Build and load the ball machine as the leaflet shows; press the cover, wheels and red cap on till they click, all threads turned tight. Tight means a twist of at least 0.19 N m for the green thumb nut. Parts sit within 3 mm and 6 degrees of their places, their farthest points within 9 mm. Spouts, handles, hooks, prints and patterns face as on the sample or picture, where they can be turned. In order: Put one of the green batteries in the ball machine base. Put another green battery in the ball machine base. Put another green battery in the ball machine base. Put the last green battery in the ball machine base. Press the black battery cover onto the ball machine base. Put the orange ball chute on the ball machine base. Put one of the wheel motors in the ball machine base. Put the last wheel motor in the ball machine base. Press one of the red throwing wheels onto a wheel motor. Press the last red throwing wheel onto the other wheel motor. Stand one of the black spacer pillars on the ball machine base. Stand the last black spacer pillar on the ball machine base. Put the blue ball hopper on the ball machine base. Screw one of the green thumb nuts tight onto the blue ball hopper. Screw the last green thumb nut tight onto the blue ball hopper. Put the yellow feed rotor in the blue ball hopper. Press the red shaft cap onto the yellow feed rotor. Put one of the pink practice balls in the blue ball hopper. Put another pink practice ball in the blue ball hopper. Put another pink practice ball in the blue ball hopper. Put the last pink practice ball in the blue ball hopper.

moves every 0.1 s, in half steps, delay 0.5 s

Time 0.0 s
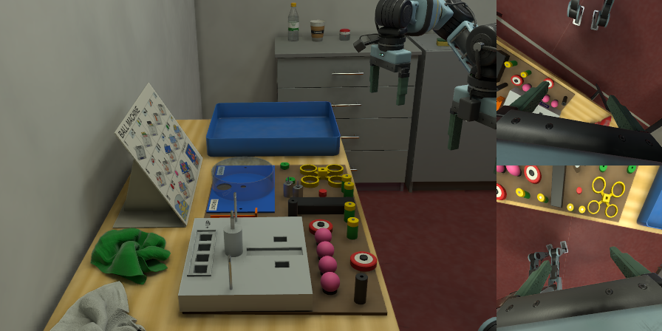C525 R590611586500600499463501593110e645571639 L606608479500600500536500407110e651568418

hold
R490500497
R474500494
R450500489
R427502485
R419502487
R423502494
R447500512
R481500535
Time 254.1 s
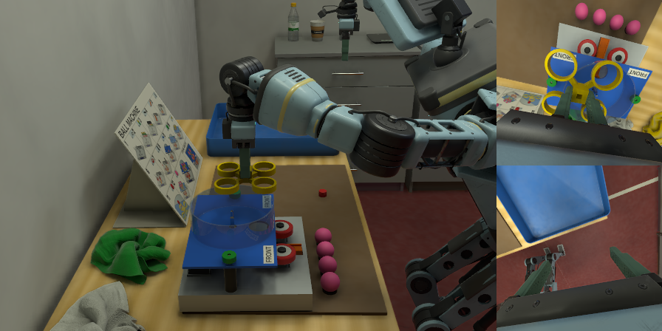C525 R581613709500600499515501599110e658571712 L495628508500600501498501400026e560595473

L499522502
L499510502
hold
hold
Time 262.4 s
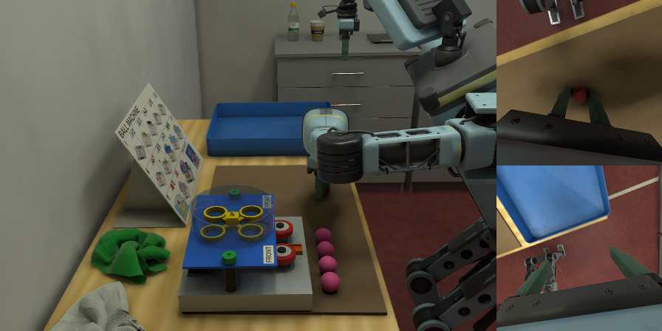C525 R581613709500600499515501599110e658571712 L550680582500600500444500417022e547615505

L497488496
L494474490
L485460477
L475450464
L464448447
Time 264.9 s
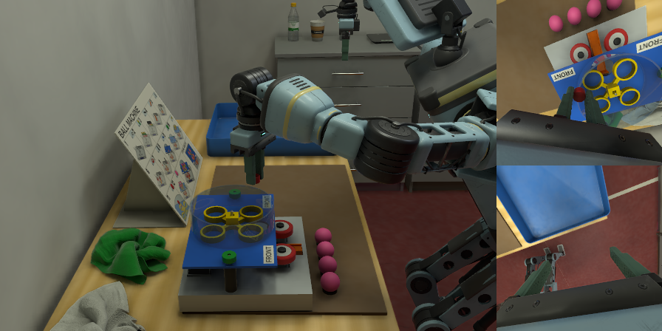C525 R581612709500600499515501599110e658571712 L499634512500600500444500417021e562597470

L495506493
hold
L500502500
hold
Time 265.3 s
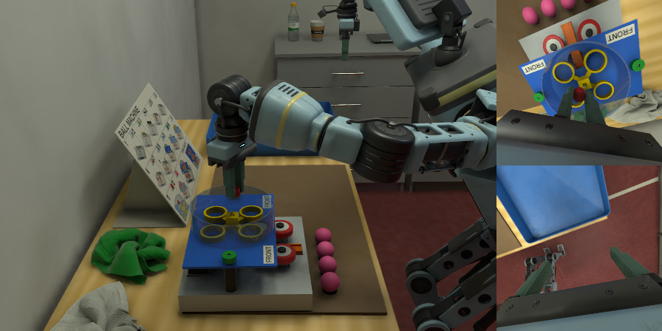C525 R581613709500600499515501599110e658571712 L490635500500600500444500417021e560598472

hold
hold
L500502500
L500506500
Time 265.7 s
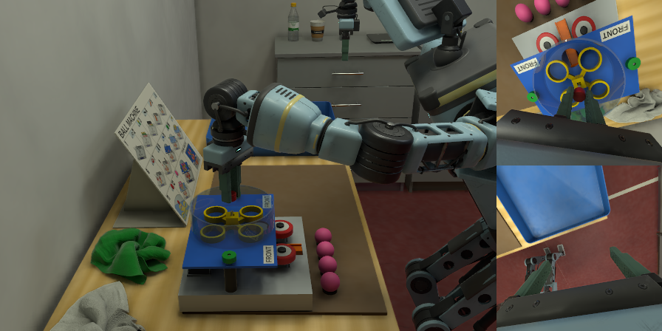C525 R581613709500600499515501599110e658571712 L489636499500600500444500417021e560598472

L500510500
L500512500
L500512500
L500512500
L500510500
L500510500
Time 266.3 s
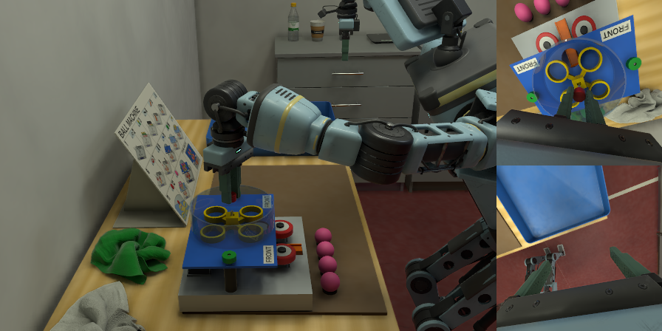C525 R581613709500600499515501599110e658571712 L489637499500600500444500417021e560599472

L500512500
L500512500e504498497
L500512500
L500510500
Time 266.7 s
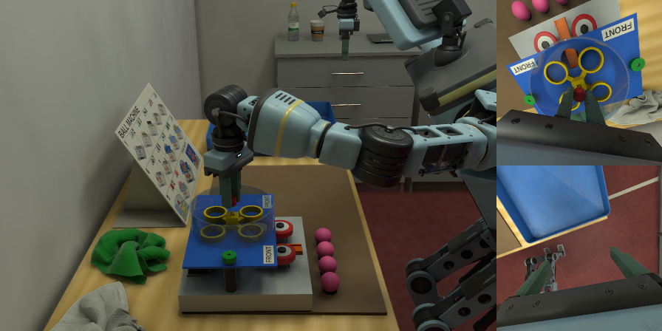C525 R581613709500600499515501599110e658571712 L489640499500600500444500417021e560600471

L500512500
L500512500
L500512500
L500510500
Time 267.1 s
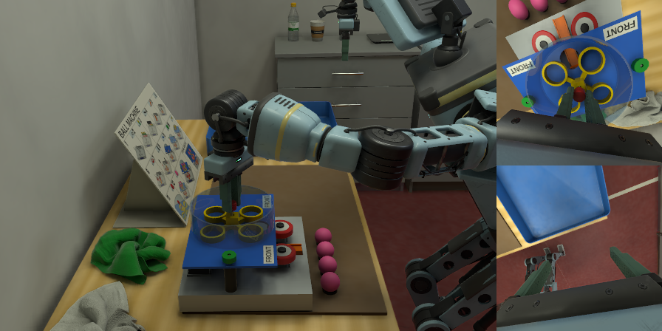C525 R581613709500600499515501599110e658571712 L489642499500600500444500417021e560600471

hold
hold
hold
L500508500
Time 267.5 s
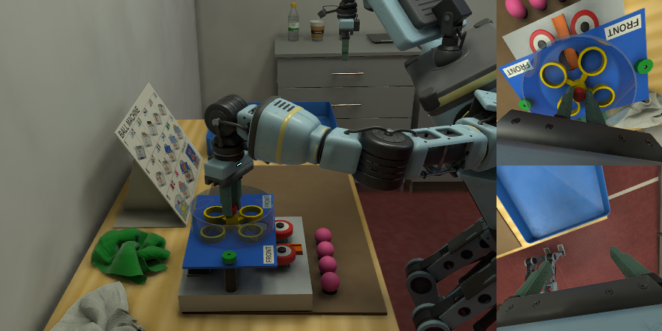C525 R581613709500600499515501599110e658571712 L489645499500600500444500417021e560602471

L500514500
L500518500
L498524499
L498528499
L498532499
L498538499
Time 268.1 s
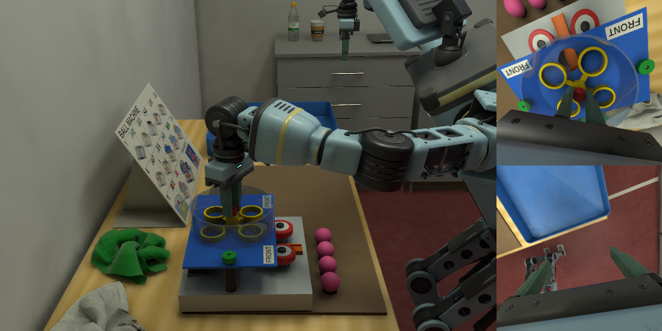C525 R581613709500600499515501599110e658571712 L489645499499600500444500417021e561602470

L498542499
L498546499
L498550499
L498554499
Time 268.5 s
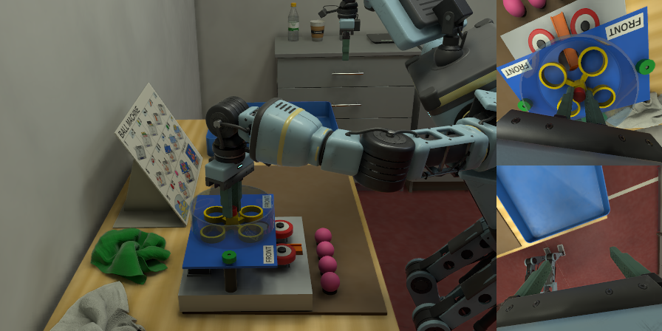C525 R582613709500600499515501599110e658571712 L489645499499600500444499417021e561602470

L496504498499500497500
hold
L497502501
hold
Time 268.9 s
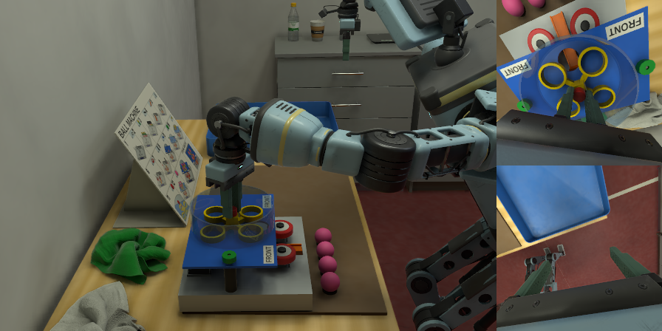C525 R582613709499600499515501599110e658571712 L489645499498600500445499417021e561603470

hold
hold
L498502499
hold
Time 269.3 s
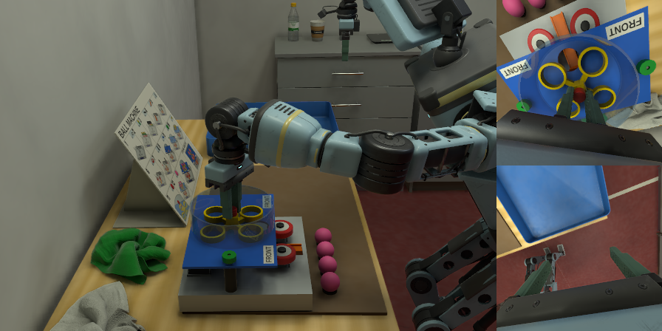C525 R581613709500600499515501599110e658571712 L489646499499600500445499417021e561603470

hold
hold
L498502499500500500510
L498502499500500500508
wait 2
L501496503
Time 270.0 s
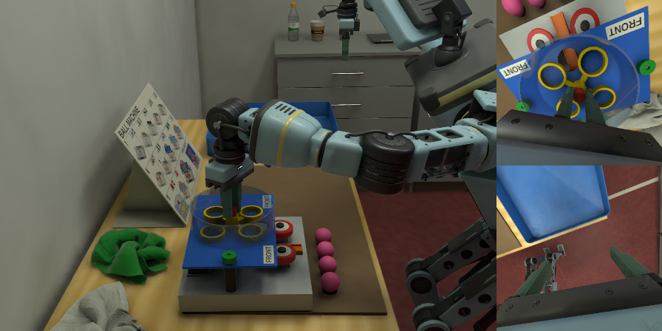C525 R581613709500600499515501599110e658571712 L489646499499600500445499417021e561603470

L502486501501500498500
L504472500
L513458495
L528450489500502500524
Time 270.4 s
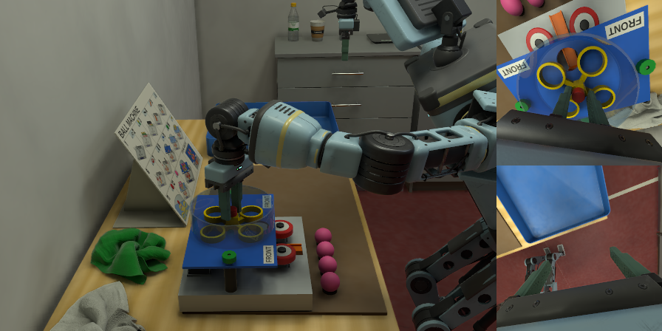C525 R581613709500600499515501599110e658571712 L489646498499600500445499417029e561603470

L550456480500504500500
L569468472
L583484467500504500500
L588500465501504498500e568506433
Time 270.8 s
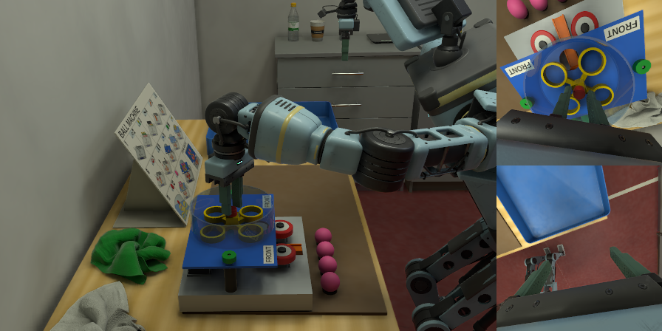C525 R581613709500600499515501599110e658571712 L490640498499600500445500417029e561601470

L586518466501504498500
L580534468501504498500
L575552470501504498500
L571564472501504498500
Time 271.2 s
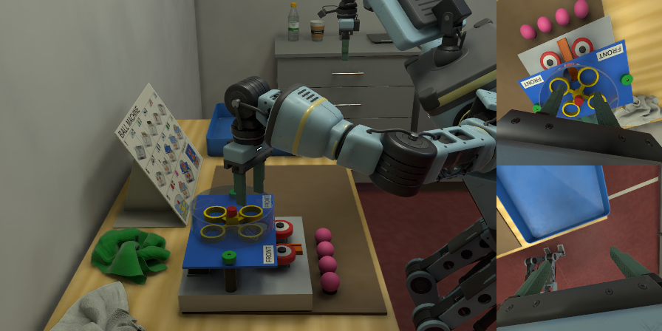C525 R581613709500600499515501599110e658571712 L504633492499600500442499418053e571600458

L569568473
L566570474500502500500
L558568477500504500500
L547562481
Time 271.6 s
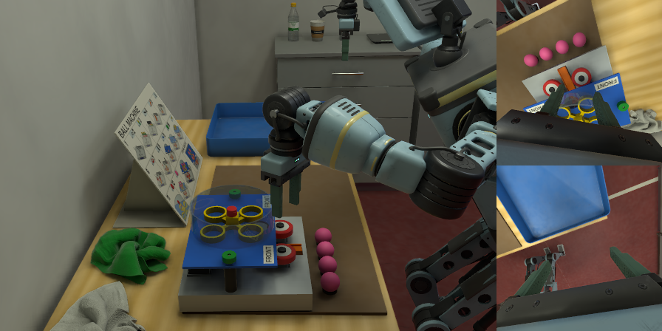C525 R581613709500600499515501599110e658571712 L521640485499600500440500420053e586605445

L533550487
L519536494
L506522496
L501510498
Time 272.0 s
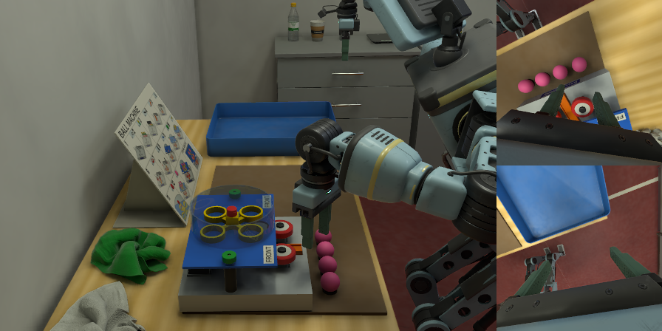C525 R581613709500600499515501599110e658571712 L535655479499600500438500422053e601610438

L500504500
hold
hold
hold
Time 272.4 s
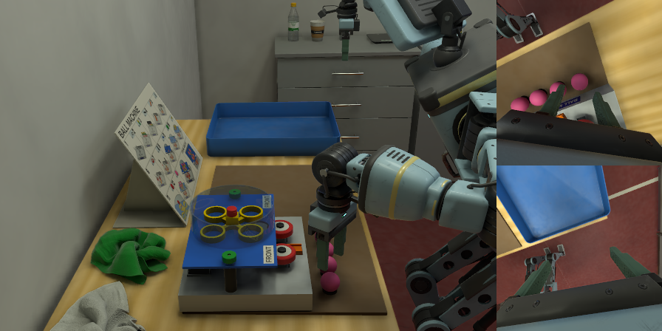C525 R581613709500600499515501599110e658571712 L540663477499600501438500422053e606612436

hold
L500510500498502499500
L500522500
L500536500
L500542500
L501542498
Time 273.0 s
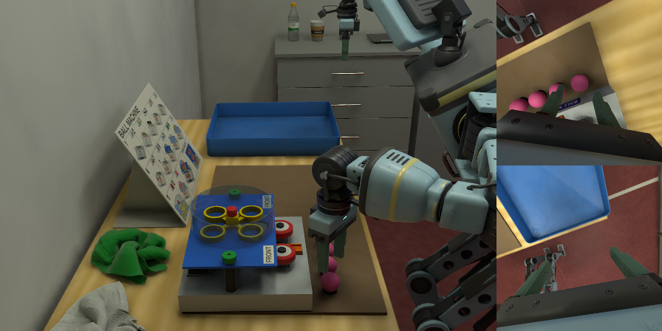C525 R581613709500600499515501599110e658571712 L540663477499600501438500422053e606612436

L500534500
L500524500
L500514500
hold
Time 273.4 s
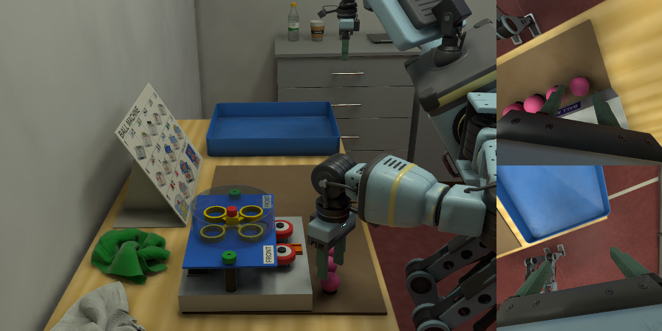C525 R581613709500600499515501599110e658571712 L540670477500600500437500422053e606613436

hold
L500498500500500500497
L500500500500500500496
L500500500
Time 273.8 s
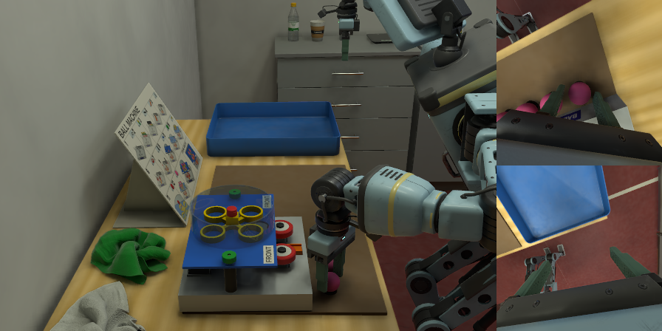C525 R581613709500600499515501599110e658571712 L540676477500600500437500422053e606614436

L500500500500500500497
hold
L500500500500500500497
hold
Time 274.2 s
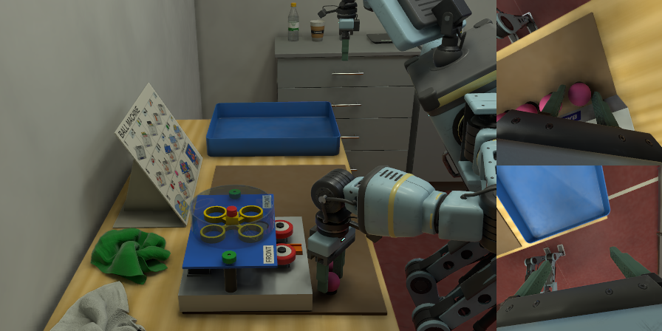C525 R581613709500600499515501599110e658571712 L540676477500600500437500422049e606614436

L500500500500500500497
hold
L500500500500500500497
hold
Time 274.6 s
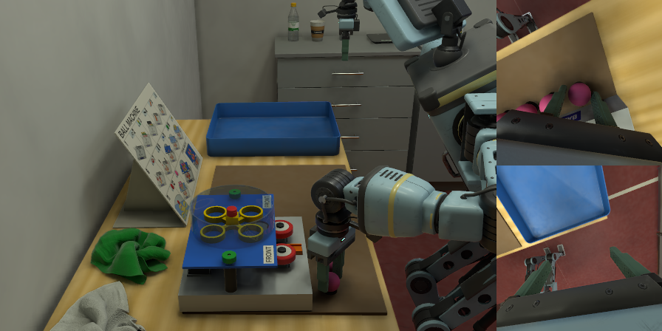C525 R581613709500600499515501599110e658571712 L540676477500600500437500422043e606614436

hold
hold
hold
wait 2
L499486502
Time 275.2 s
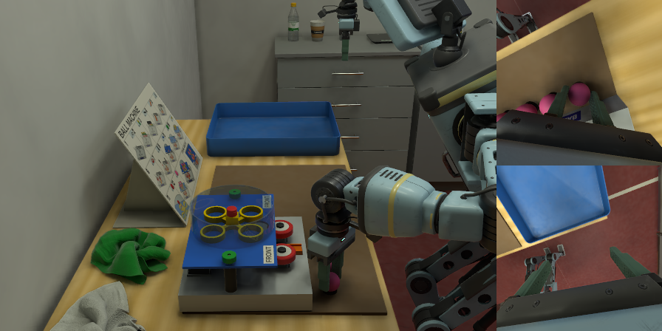C525 R581613709500600499515501599110e658571712 L540676477500600500437500422038e606614436

L496468503
L488446505
L480430510
L467420517501502498500e461482512
Re502496501 L456414523e448476519
L447412526500502500500e437476525
L447414526e438474532
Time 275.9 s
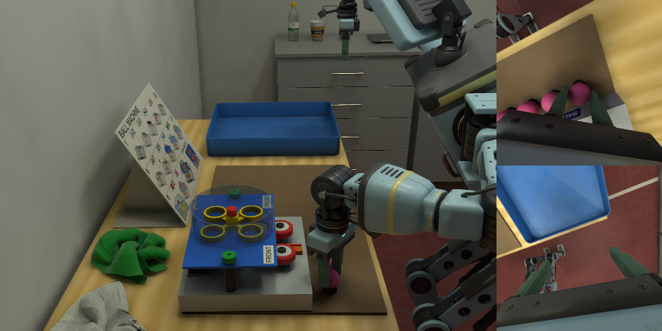C525 R581613709500600499515501599110e658571712 L540671477500600500437500422038e605613436

L444414528500502500500e439470535
R500500500 L441418529500504500500e439466539
L436434531
L429450537500502500500
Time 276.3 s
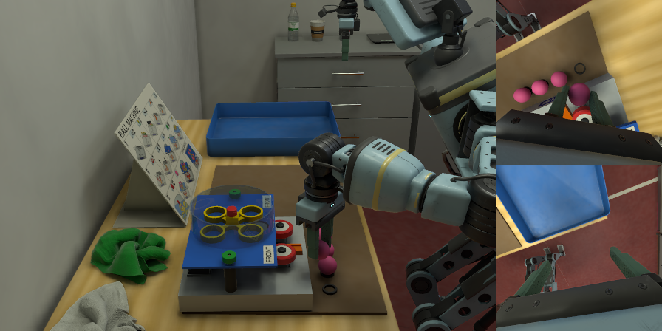C525 R581613709500600499515501599110e658571712 L532653482500600500436500423038e594609440

L417474542500504500500
L409488545499504502500
L404498547499504502500e432482580
L404502547499504502500e434482590
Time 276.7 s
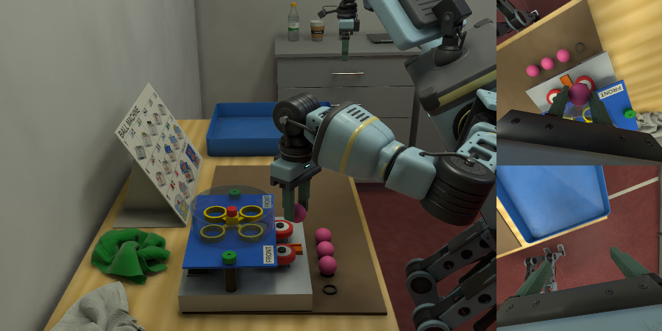C525 R581613709500600499515501599110e658571712 L519635488500600500435500424038e580602449

L410506543e441486594
L419512538499502502500
L439522528
L460536518499502502500
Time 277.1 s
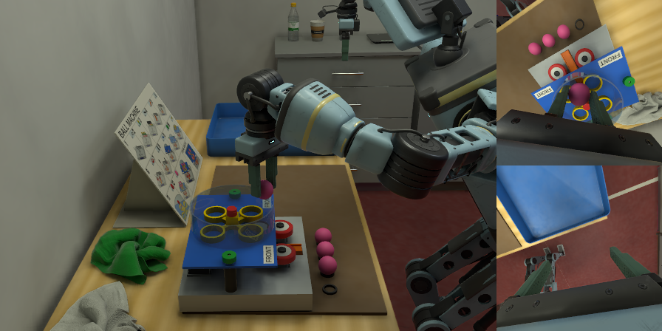C525 R581613709500600499515501599110e658571712 L501630498501600500433501426038e565597466

L477546507
L490550502
L498544499
L501536498
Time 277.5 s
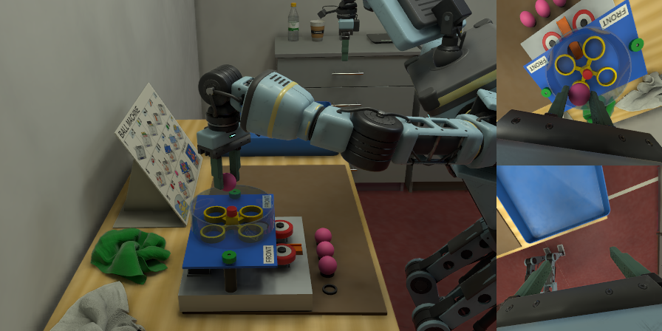C525 R581613709500600499515501599110e658571712 L483631507501600500431501427038e554596486

L498522499
L500512500
hold
hold
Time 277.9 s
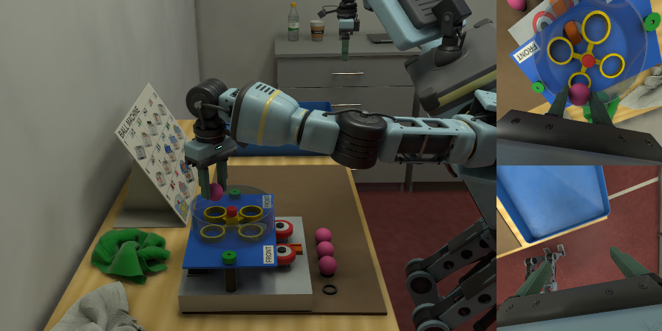C525 R581613709500600499515501599110e658571712 L479641509500600500431500428038e552600487

L500500500
hold
hold
hold
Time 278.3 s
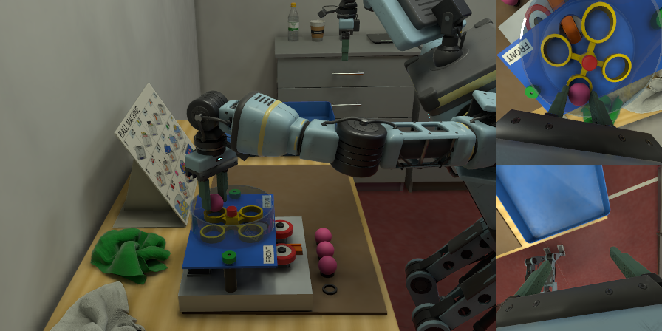C525 R581613709500600499515501599110e658571712 L479645509500600500431500428038e552602486

L500502500
L500506500
L498508499
L498510499
L500512500
L502512501
L500510500
L500508500
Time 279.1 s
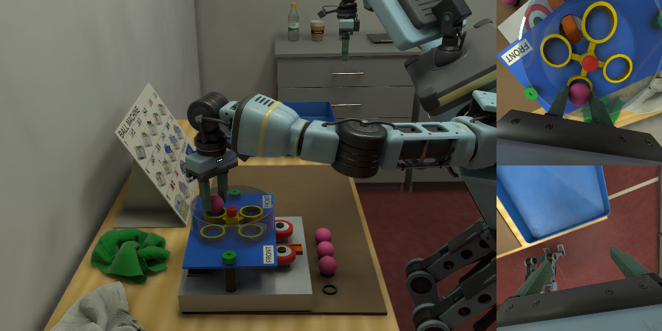C525 R581613709500600499515501599110e658571712 L479646509500600500431500428038e552603486

hold
hold
hold
L500500500500500500508
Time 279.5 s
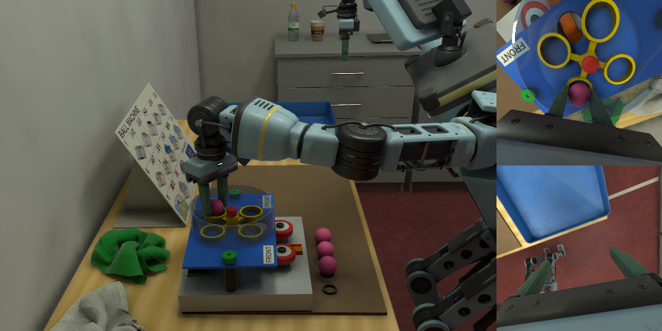C525 R581613709500600499515501599110e658571712 L479648509500600500431500428038e552604485

hold
hold
hold
L500492500
L500478500
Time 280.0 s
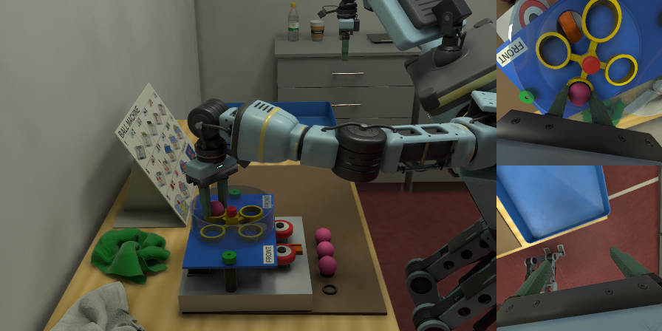C525 R581613709500600499515501599110e658571712 L479649509500600500431500428038e552604485

L504460500500502500500
L514448503500506500500
L530448506500512500500e517472475
L554460513500518500500e529478450
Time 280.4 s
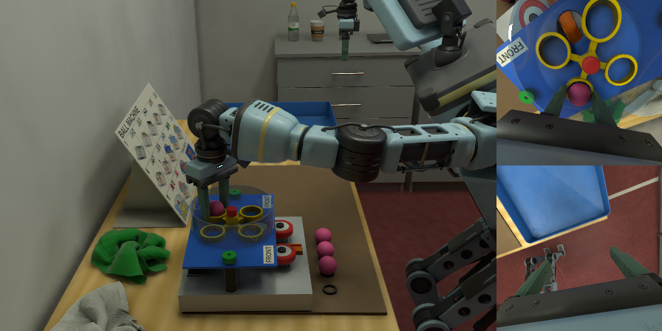C525 R581613709500600499515501599110e658571712 L479649509500600500431500428046e552604485

L577476515500526500500
L593488519500534500500
L601500520501538498500
L605502522501538498500
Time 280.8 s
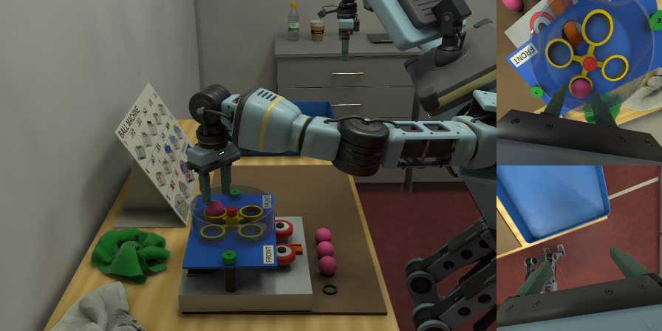C525 R581613709500600499515501599110e658571712 L483639510500600500427500431046e554599483

L601514520501536498500e541512447
L595528520501534498500e538514454
L588546521501532498500e534516461
L580564519501528498500
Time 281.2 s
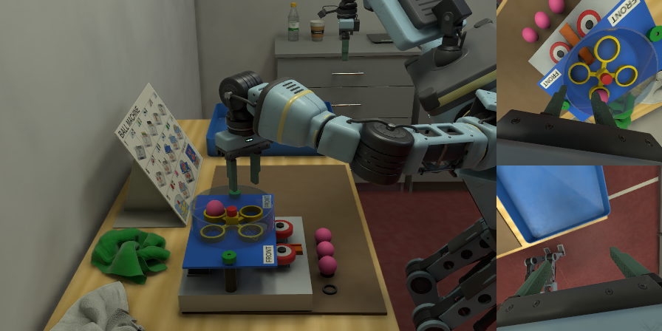C525 R581613709500600499515501599110e658571712 L502635513499600500413499450046e562599468

L573576515501526498500
L569578514501526498500
L561572512501522498500
L548560510500518500500
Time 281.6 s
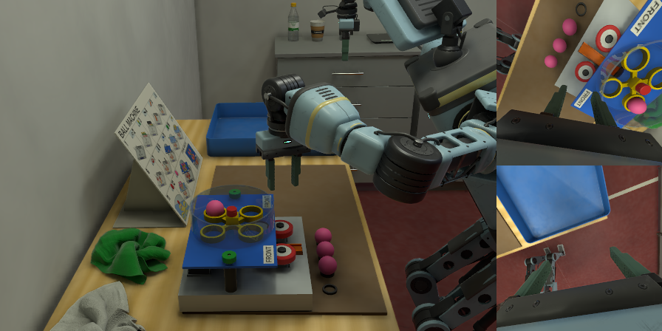C525 R581613709500600499515501599110e658571712 L522641517499600500404499474046e571602458

L531542509500512500500
L516522503501506498500
L506510501
hold
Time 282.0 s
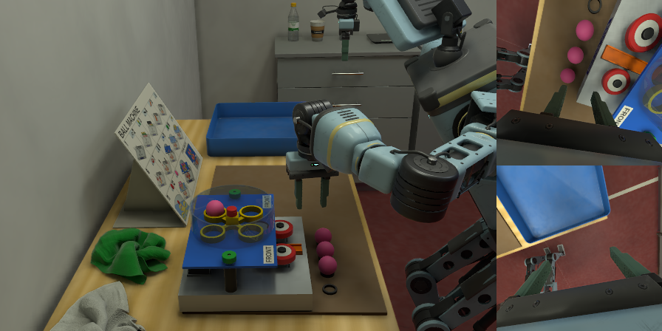C525 R581613709500600499515501599110e658571712 L538657519500600500400500492046e576609452

hold
hold
hold
hold
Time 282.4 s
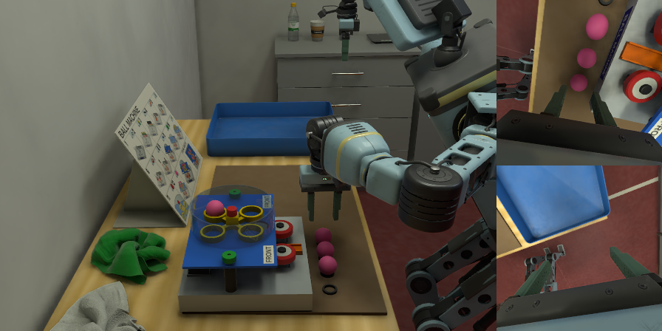C525 R581613709500600499515501599110e658571712 L542663520500600501400500498046e577611451

L500510500
L500522500
L500536500
L500542500499500502500
L500542500
L500534500e500506500
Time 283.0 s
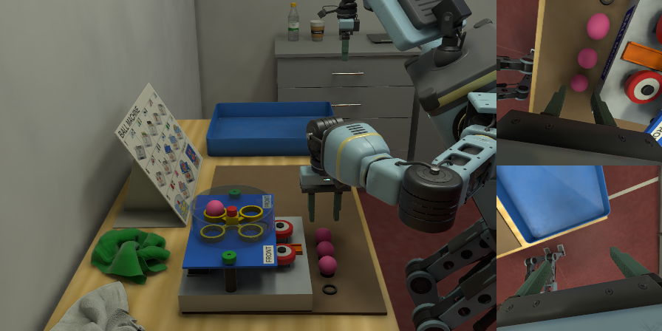C525 R581613709500600499515501599110e658571712 L542664521500600501400500498046e577612451

L500524500
L500512500
hold
hold
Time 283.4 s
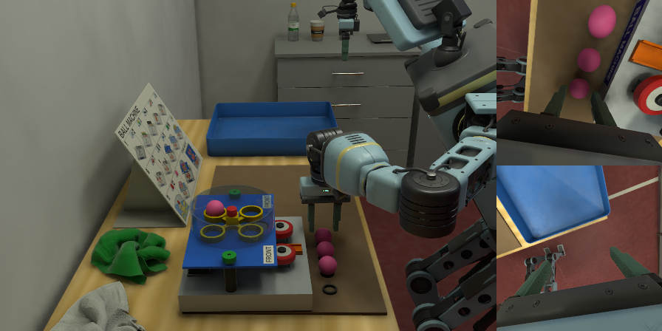C525 R581613709500600499515501599110e658571712 L542672521500600500400500498046e577615451

L500500500500500500497
L500500500500500500496
hold
L500500500500500500497
